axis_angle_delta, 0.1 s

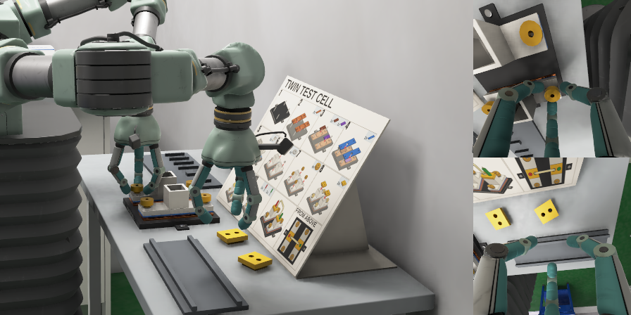R 411 -380 100, 0 1 -100, -61 -79 -1, 55, tips 0 -35 146, 31 17 147, -31 18 147. L 331 -36 48, 0 0 -100, -97 -25 0, 30, tips 0 23 147, 20 -12 146, -20 -11 147. Base. Camera 10 -1537 535, 32 91 -27, 95 -32 4

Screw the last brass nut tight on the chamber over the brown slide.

right position: 0.0 0.0 0.0; gripper: 5.5; thumb: 0.0 0.0 0.0; index: 0.0 0.0 0.0; middle: 0.0 0.0 0.0
left position: 0.0 0.1 0.0; rotation: 0.11 0.12 -0.99 0.5; gripper: 2.0; thumb: 0.0 -0.6 0.0; index: -0.3 0.2 0.0; middle: 0.4 0.3 0.0
base: 0.0 0.0 0.0
